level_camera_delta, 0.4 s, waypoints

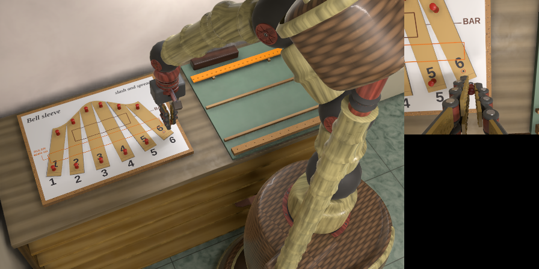R -68 1198 883, 1 100 0, 91 -1 41, 8. Base. Camera 1291, 2 82 57, 100 -3 0

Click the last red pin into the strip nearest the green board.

R478520506500500501492 B500500500
